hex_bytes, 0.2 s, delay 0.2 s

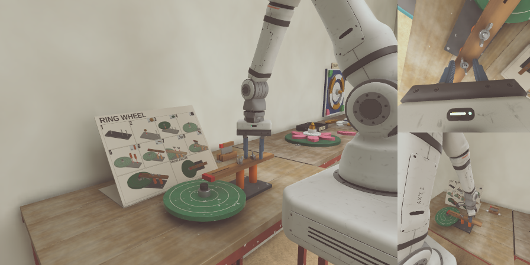R 180 260 837, 0 100 0, -97 0 24, 38. Base. Camera 370, -1 20 98, 100 3 0

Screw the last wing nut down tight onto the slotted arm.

800800800800800800FFF800800800
